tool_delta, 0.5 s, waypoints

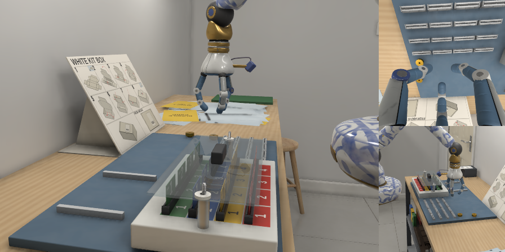R 77 165 1015, -1 100 -1, -71 -1 -71, 44, tips 0 -30 147, 26 15 147, -26 15 147. Base. Camera 298, 0 21 98, 100 -2 0

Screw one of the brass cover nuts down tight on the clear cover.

R446440566501500500501t500500499i500500499m500499500 B500500500
